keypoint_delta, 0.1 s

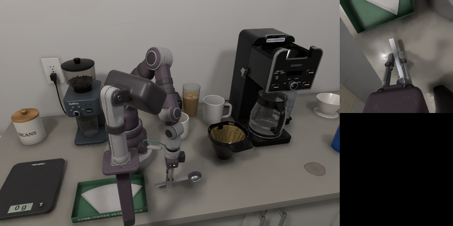R -3 558 504, -7 100 -1, -13 0 99, 11. Camera 601, 0 53 85, 100 0 0

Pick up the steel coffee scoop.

R501453542483500519494499499
